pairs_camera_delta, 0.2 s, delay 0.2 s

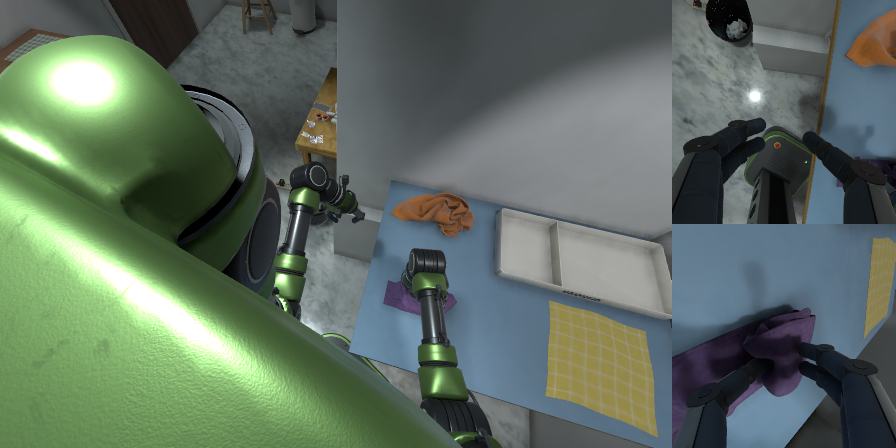R 296 235 893, 55 62 56, 70 3 -72, 30, tips 0 -24 145, 12 23 146, -12 23 147. L 29 -18 907, 12 35 93, 96 19 -20, 40, tips 0 29 146, 12 -28 146, -12 -28 146. Base. Head 44 62. Camera 942, 0 -47 -88

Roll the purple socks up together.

R: position x=-3 y=-8 z=-10 rotation rx=+3.5 ry=-3.7 rz=+2.8 grip=-1 thumb thumb_x=+0 thumb_y=-1 thumb_z=+0 index index_x=+0 index_y=+0 index_z=+0 middle middle_x=+0 middle_y=+0 middle_z=+0 | L: position x=+0 y=+0 z=+0 grip=-1 thumb thumb_x=+0 thumb_y=+0 thumb_z=+0 index index_x=+0 index_y=+0 index_z=+1 middle middle_x=+0 middle_y=+0 middle_z=+1 | base forward=+0 left=+0 turn_left=+0.0
